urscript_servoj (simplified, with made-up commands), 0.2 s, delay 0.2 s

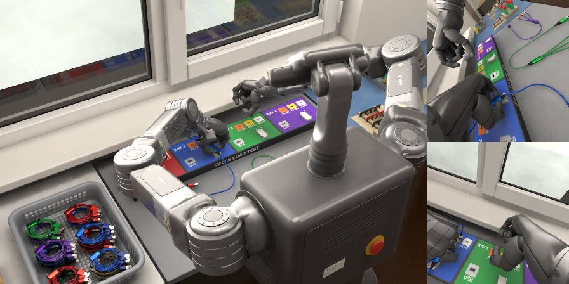R joints 104 50 -124 92 51 -18 84, 609 -216 107, 14 40 -91, 99 -1 14, 13, tips 17 27 106, 17 67 107, 7 43 74, -10 41 66, -22 39 60. L joints 79 5 -90 56 102 -49 -42, 552 -93 37, 0 0 -100, -13 99 0, 2, tips 18 -34 106, 18 -57 108, 6 -44 66, -10 -40 59, -21 -40 53. Torso joints 244. Base. Camera -482 551 1160, 64 -39 -67, -52 -85 0
right: servoj([1.8104, 0.8665, -2.1700, 1.6142, 0.8901, -0.3110, 1.4682])
right: rq_move(221)
right: set_thumb([0.017, 0.027, 0.106])
right: set_index([0.017, 0.067, 0.107])
right: set_middle([0.007, 0.043, 0.074])
right: set_ring([-0.010, 0.041, 0.066])
right: set_little([-0.022, 0.039, 0.060])
left: servoj([1.3813, 0.0926, -1.5771, 0.9716, 1.7757, -0.8597, -0.7298])
left: rq_move(251)
left: set_thumb([0.018, -0.034, 0.106])
left: set_index([0.018, -0.057, 0.108])
left: set_middle([0.006, -0.044, 0.066])
left: set_ring([-0.010, -0.040, 0.059])
left: set_little([-0.021, -0.040, 0.053])
set_torso([0.244])
set_base([0.000, 0.000, 0.0000])

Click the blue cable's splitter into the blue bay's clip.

left: servoj([1.3648, 0.0169, -1.5092, 0.7822, 1.8740, -1.0086, -0.9332])
left: rq_move(255)
left: set_thumb([0.018, -0.041, 0.102])
left: set_index([0.020, -0.047, 0.102])
left: set_middle([0.006, -0.045, 0.064])
left: set_ring([-0.010, -0.041, 0.058])
left: set_little([-0.021, -0.041, 0.052])
